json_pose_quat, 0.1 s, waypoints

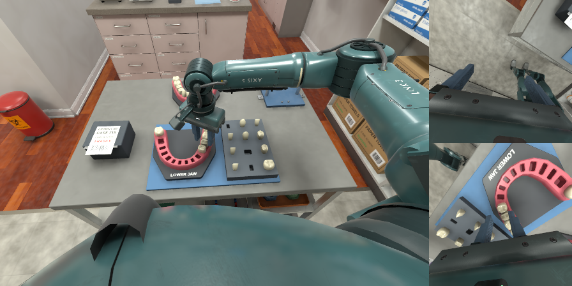R 458 -120 960, 0 0 -100, 72 69 0, 34. L 366 443 1153, 0 0 -100, 0 -100 0, 110. Base. Head -20 52. Camera 100 -25 1408, 58 -21 -79, -34 -94 0
{"right": {"position": [0.458, -0.120, 0.960], "rotation": [0.000, -0.393, -0.919, 0.000], "gripper": 0.034}, "left": {"position": [0.366, 0.443, 1.153], "rotation": [0.000, 1.000, 0.001, 0.000], "gripper": 0.110}, "base": [0.000, 0.000, 0.000], "head": [-0.344, 0.903]}

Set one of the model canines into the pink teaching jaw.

{"right": {"position": [0.463, -0.187, 0.968], "rotation": [0.000, -0.585, -0.811, -0.001]}, "base": [0.000, -0.001, -0.001], "head": [-0.332, 0.901]}
